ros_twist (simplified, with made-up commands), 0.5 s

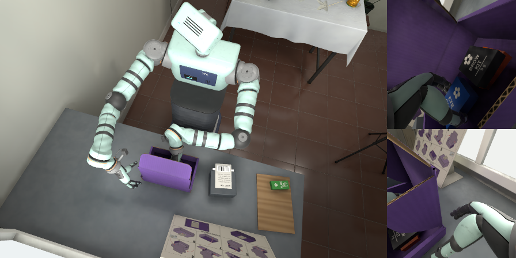R 656 -132 906, -49 34 -80, 83 44 -33, 79, tips 13 -7 104, 18 84 106, 4 85 105. L 567 34 842, 2 32 -95, -100 -4 -3, 49, tips 12 -8 105, 18 -68 105, 3 -70 105. Base. Camera 836 124 1863, -44 -7 -90, -27 96 6

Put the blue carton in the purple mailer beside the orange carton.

right_twist: {linear: {x: -0.001, y: 0.000, z: 0.001}, angular: {x: 0.00, y: 0.00, z: 0.00}}
right_gripper: {position: 0.079}
right_thumb: {thumb_x: 0.000, thumb_y: 0.000, thumb_z: 0.000}
right_index: {index_x: 0.000, index_y: 0.000, index_z: 0.000}
right_middle: {middle_x: 0.000, middle_y: 0.000, middle_z: 0.000}
left_twist: {linear: {x: 0.000, y: 0.001, z: -0.031}, angular: {x: 0.00, y: 0.00, z: 0.00}}
left_gripper: {position: 0.034}
left_thumb: {thumb_x: 0.000, thumb_y: 0.000, thumb_z: 0.000}
left_index: {index_x: 0.000, index_y: 0.000, index_z: 0.000}
left_middle: {middle_x: 0.000, middle_y: 0.000, middle_z: 0.000}
cmd_vel: {linear: {x: 0.000, y: 0.000}, angular: {z: 0.000}}
